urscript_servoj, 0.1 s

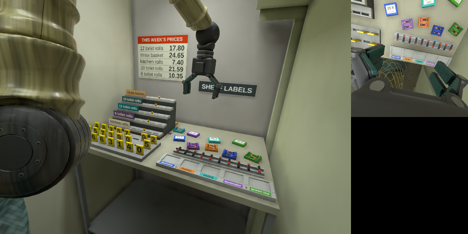R joints 164 2 -60 117 17 -56 -25, 394 -644 1136, 1 3 -100, -70 -71 -3, 112. Torso joints 574. Camera -212 -368 1249, 92 -26 -30, -26 -96 4
servoj([2.8608, 0.0290, -1.0484, 2.0350, 0.3040, -0.9788, -0.4301])
rq_move(0)
set_torso([0.574])

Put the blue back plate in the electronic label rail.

servoj([2.8579, 0.0266, -1.0662, 2.0359, 0.2887, -0.9656, -0.4556])
set_torso([0.575])
